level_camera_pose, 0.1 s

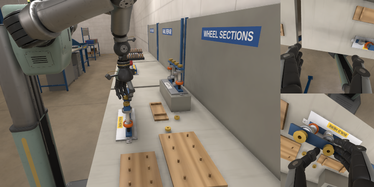R -84 313 815, 1 100 0, -62 1 79, 37, tips 0 -28 145, 23 26 147, 0 27 147, -23 25 147. L -126 186 1243, 0 100 0, 18 0 -98, 126, tips 0 76 145, 23 -74 147, 0 -74 147, -23 -74 147. Base. Camera 488, -2 35 94, 100 5 0
R479578454501600500438501579037t500500500i500500500m500500500r500500500 L468547561500600500518500402126t500500500i500500500m500500500r500500500 B500500500

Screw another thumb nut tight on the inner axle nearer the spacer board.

R479578454501600500409501541036t500501500
